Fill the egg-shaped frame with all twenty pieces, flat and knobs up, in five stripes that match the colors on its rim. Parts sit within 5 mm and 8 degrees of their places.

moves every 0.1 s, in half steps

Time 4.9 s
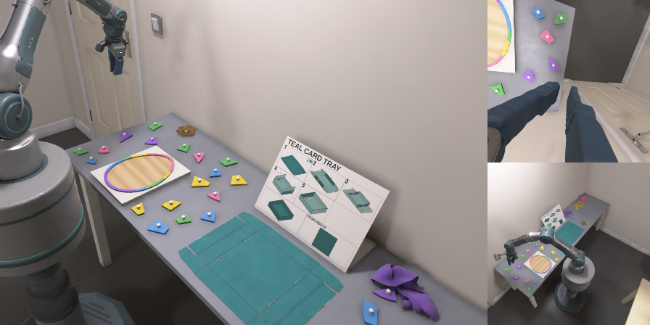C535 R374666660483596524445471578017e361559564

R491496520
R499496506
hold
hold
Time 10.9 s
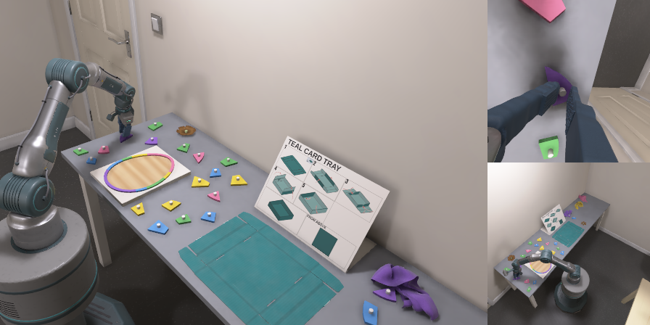C535 R373745663482595526447469579017e361634568

R501518498
R499510497
R499504497
hold
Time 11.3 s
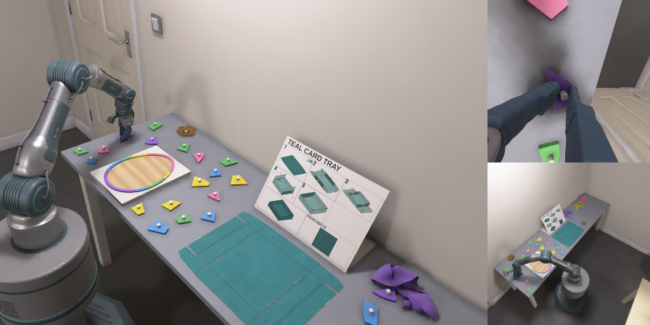C535 R373747663483595526446469579017e361635569

R501498498502500501490
hold
hold
hold
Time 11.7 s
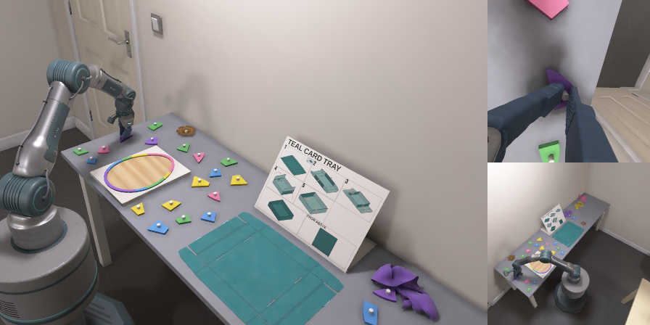C535 R373747663482595526447468578011e362635569

hold
hold
R499498497500500500496
hold
hold
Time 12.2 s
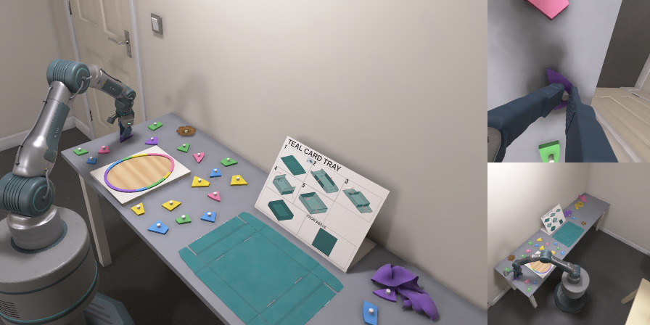C535 R373747663482595526447468578010e362635569

hold
hold
R498498499
hold
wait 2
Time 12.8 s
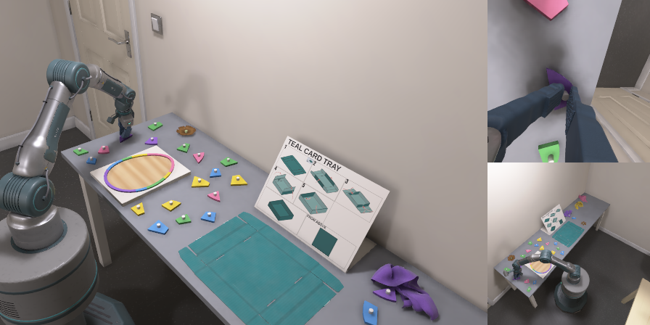C535 R373747663482595526447468578010e362635569

R500484500
R500466500
R500452496
R502450489500496500500
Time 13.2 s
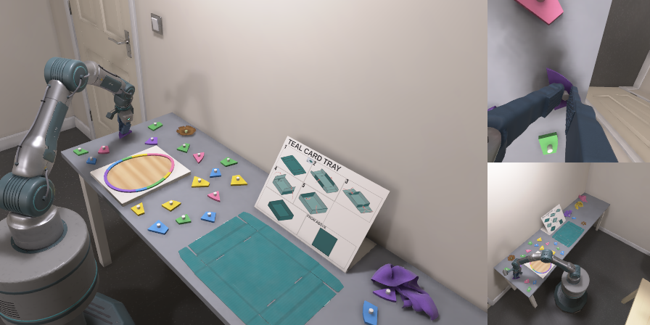C535 R372741663482595526446468578010e361632567

R508454470500488500500
R514458448500478500500
R519472414500466500500
R524486389498456499500
